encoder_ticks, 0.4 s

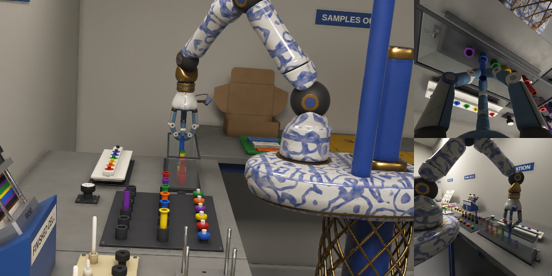R joints 13 31 -30 110 21 45 -145, 406 -261 120, -1 0 -100, 0 100 0, 11, tips 0 -13 145, 11 6 146, -13 7 146. Torso joints 569. Base. Camera 450 1570 512, -7 -98 -21, -100 5 7
2197,2398,1709,3294,2285,2564,403,11,0,-13,145,11,6,146,-13,7,146,569,0,0,2048

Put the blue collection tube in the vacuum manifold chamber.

2194,2421,1705,3302,2311,2542,382,0,0,-5,142,2,0,141,-4,2,141,568,0,0,2048
